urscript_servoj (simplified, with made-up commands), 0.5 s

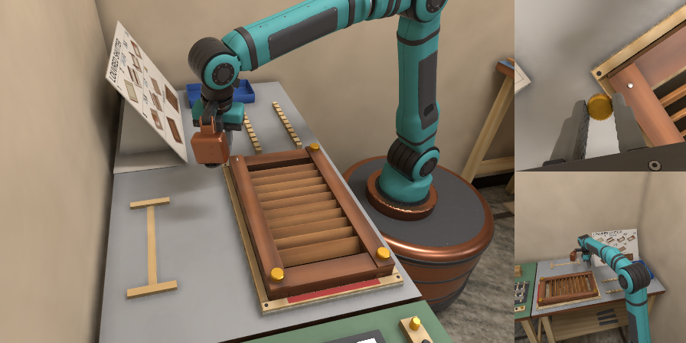R joints -19 15 88 -7 81 -52, 753 218 95, -4 -13 -99, -95 30 0, 25. Camera 793 966 607, -13 -77 -62, -99 16 2
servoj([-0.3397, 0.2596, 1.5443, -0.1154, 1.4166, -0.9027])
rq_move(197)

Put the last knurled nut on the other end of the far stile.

servoj([-0.3617, 0.2136, 1.6321, -0.1078, 1.3864, -0.8079])
rq_move(255)
